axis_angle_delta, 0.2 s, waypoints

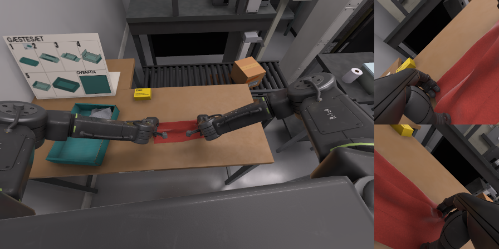R 466 -114 813, 1 0 -100, 100 -6 1, 56, tips 13 5 104, 18 73 105, 3 75 105, -11 72 102, -23 74 92. L 480 99 813, 2 0 -100, -99 11 -2, 40, tips 12 -13 104, 18 -67 105, 3 -63 105, -11 -63 102, -24 -64 92. Base. Head -7 60. Camera 120 -8 1471, 49 -6 -87, -12 -99 0

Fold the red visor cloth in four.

right position: -0.4 0.0 0.0; gripper: 5.7; thumb: 0.0 0.1 0.0; index: 0.0 0.0 0.0; middle: -0.1 0.3 -0.1; ring: 0.1 0.1 0.0; little: 0.0 0.1 0.0
left position: -0.5 0.1 -0.1; rotation: 0.17 0.96 -0.22 0.1; gripper: 4.7; thumb: 0.0 0.8 -0.1; index: 0.0 0.2 0.0; middle: 0.0 0.0 0.0; ring: 0.0 0.0 0.0; little: 0.1 -0.2 0.0
base: 0.0 0.0 0.0
